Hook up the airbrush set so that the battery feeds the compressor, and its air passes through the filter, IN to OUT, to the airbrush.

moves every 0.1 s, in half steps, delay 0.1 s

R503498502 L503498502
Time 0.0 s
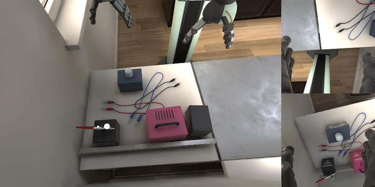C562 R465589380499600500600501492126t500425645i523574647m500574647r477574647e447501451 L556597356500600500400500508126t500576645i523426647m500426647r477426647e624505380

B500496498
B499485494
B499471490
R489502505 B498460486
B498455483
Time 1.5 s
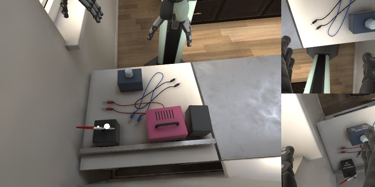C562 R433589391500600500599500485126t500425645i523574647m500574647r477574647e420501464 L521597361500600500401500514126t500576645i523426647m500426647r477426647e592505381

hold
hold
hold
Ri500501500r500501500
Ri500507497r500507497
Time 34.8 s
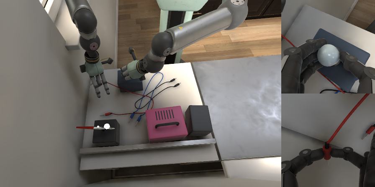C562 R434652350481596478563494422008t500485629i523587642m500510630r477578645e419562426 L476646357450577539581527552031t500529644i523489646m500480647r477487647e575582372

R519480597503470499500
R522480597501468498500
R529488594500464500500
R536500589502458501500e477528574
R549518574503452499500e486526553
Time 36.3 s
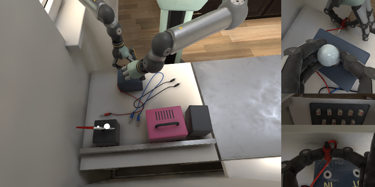C562 R466672385510596473599494516007t500485629i523587641m500510630r477578645e407576449 L476646357450577539581527552031t500529644i523489646m500480647r477487647e575582372

Lt500485496i500507497m500512496
hold
hold
R487492501
R472484503
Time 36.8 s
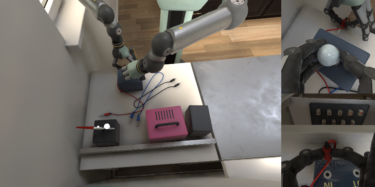C562 R466672385510596473599494516007t500485629i523587641m500510630r477578645e407576449 L476646357450577539581527552031t500529644i523489646m500480647r477487647e575582372

R457476503
R449470504
R452462504
R461458505
R489452502
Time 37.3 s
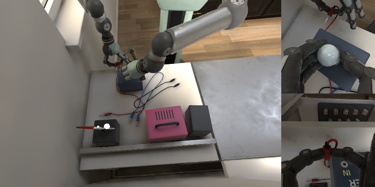C562 R453664386510596473599495516007t500485629i523587641m500510630r477578645e405578461 L476646357450577539581527552031t500529644i523489646m500480647r477487647e575582372

R519454503
R545470504
R560492504
R558514503e507482450
R549530499e509486451
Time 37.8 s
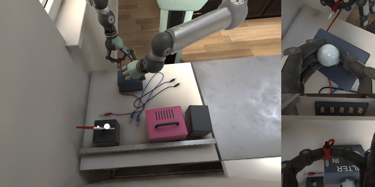C562 R462657386510596473599495516007t500485629i523587641m500510630r477578645e405575458 L476646357450577539581527552031t500529644i523489646m500480647r477487647e575582372

R528544494
R508552491
R501546491
R500534493
R501518496
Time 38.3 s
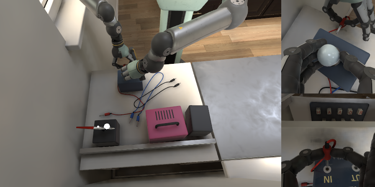C562 R466670384509596474599495515007t500485629i523587641m500510630r477578645e407576448 L476646357450577539581527552031t500529644i523489646m500480647r477487647e575582372

hold
R502498501
hold
hold
R503494499
R504488498500502500500
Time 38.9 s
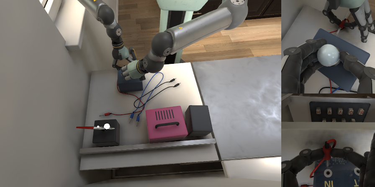C562 R466671384510596473599494515007t500485629i523587641m500510630r477578645e407577448 L476646357450577539581527552031t500529644i523489646m500480647r477487647e575582372

R505488496503502499500
R506490494503502499500
R506490492
R504492491
R504496491
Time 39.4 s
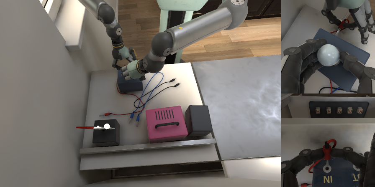C562 R467669382510596474599494514007t500485629i523587641m500510630r477578645e408575446 L476646357450577539581527552031t500529644i523489646m500480647r477487647e575582372

R504498491
R503498492
R503498492
R501498491
R501496491
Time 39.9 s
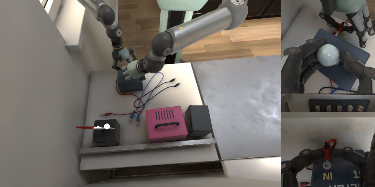C562 R467669379510596474599494514007t500485629i523587641m500510630r477578645e409575443 L476646357450577539581527552031t500529644i523489646m500480647r477487647e575582372

R503496492
R504496493
R503496492
R503496492
R504496491
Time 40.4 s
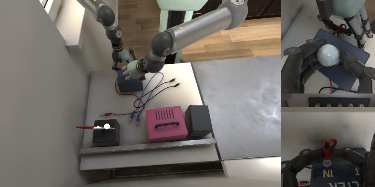C562 R467669377510596475599494514007t500485629i523587641m500510630r477578645e409574442 L476646357450577539581527552031t500529644i523489646m500480647r477487647e575582372

R503498492e503492492
R502498501e499502502 L503498502500500500500
hold
hold
R503498502
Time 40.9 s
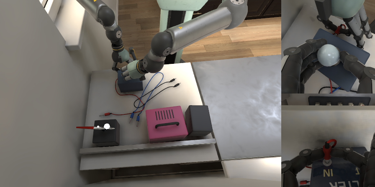C562 R467669377510596474599494514007t500485629i523587641m500510630r477578645e409574441 L477646357450578538581527552031t500529644i523489646m500480647r477487647e575582372

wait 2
Rt500510495m500485492
Rt500504498i500501500m500493497
Rt500499500m500499500
Rm500501500
Ri500500501
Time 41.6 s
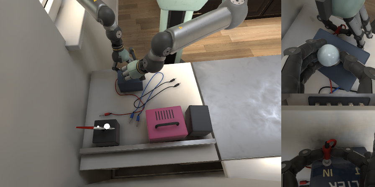C562 R467669377510596474599494514010t500484629i523587641m500511631r477578645e409574441 L477646357450578538581527552031t500529644i523489646m500480647r477487647e575582372

Rt500499499m500501499
Rt500498499i500499500m500501499
Rt500494500i500503498m500506500r500504498
Ri500510493m500507500r500514492
Rt500498500i500515489m500505500r500517491
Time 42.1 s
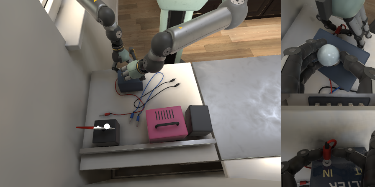C562 R467669377510596474599494514017t500480629i523586642m500515630r477580644e409574441 L477646357450578538581527552031t500529644i523489646m500480647r477487647e575582372

Rt500501500i500511492m500502500r500516490 Li500506498r500510496
R502500508i500506495r500511492
R501502517499498502500i500504497
R500504522i500505495
R499506523499498502500i500505495r500504496
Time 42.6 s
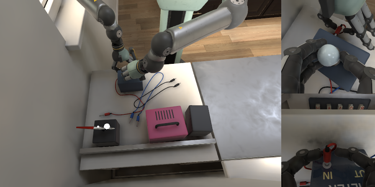C562 R467669379509596474599494515021t500480629i523598633m500518630r477598633e409575443 L477646357450578538581527552031t500529644i523489647m500480647r477487647e575582372

R501504517
Rr500504496
Rr500502498
hold
hold
Rm500499501r500502498
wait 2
R500494500
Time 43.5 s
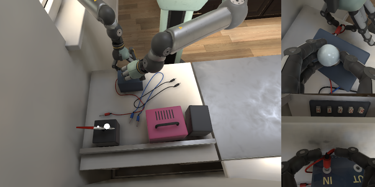C562 R467670381509596474599495515020t500480629i523602629m500518631r477596635e408576445 L477646357450578538581527552031t500529644i523489647m500480647r477487647e575582372

R499490497
hold
Rm500500499
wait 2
Rt500503500m500495499r500507494 L503500502t500477492i500510496m500517494r500514495
Rt500505500 L503506502t500473490i500512495m500519493r500516494
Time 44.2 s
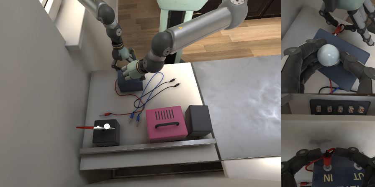C562 R466669381509596474599495515021t500480629i523602629m500518631r477595635e408576445 L477646357450578538581527552031t500529644i523489647m500480647r477487647e575582372

Rm500495500 L503510502t500472489i500513495m500520492r500517493
R502498501t500504500m500495500 L503514502t500472489
Rt500498500m500494499 L503520502
R503498499t500498500m500493499 L503522502
R505500496m500493499 L503524502i500515493m500518493
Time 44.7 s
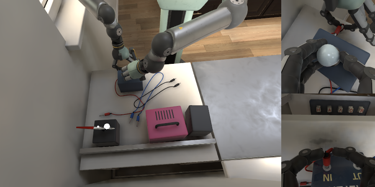C562 R467669381509596474599495515013t500483629i523602629m500514632r477600632e408576445 L477647357449577538581527552030t500528644i523489646m500480647r477487647e575582372

R504500493m500493499
R503498492m500493498
R501496491m500492498
R501494491m500492498 L502522501
R501492491m500492498
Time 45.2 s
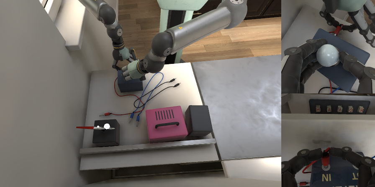C562 R467669380509596474599495515009t500482629i523602629m500508633r477600631e408575444 L477647358449577538581527552030t500527644i523490646m500480647r477486647e575583373

R502496489t500502500m500496497
R502500487t500509496i500499501m500486490r500501499
R502500482t500515492i500497503m500478481r500498502
R502498482t500518490i500495504m500473476r500495504
R504494479i500494505r500493505
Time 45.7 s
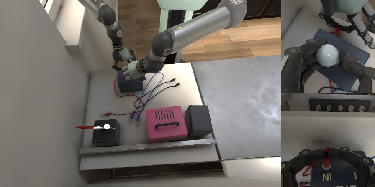C562 R467670379509596474599495515002t500485627i523601630m500505631r477599633e409575442 L477647358450577538581527552030t500528644i523490646m500480647r477486647e574582373

R504494476i500494505m500474478r500493505
R504494472i500494505r500493505
R506492470i500493505r500493504
R506492473i500493504m500474478r500494504
R506494480i500493504r500495503
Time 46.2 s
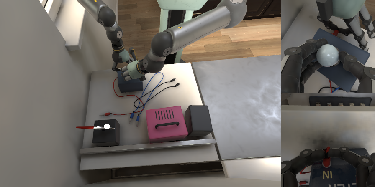C562 R467670376509596474599495515001t500486627i523591638m500505631r477587641e410575440 L477647357450577538581527552030t500528644i523490646m500480647r477486647e574582373

R504492479i500493504r500495502
R506492477i500493504r500497501
R503492478i500493504r500497501
R503492478i500494503r500496502
R504492483
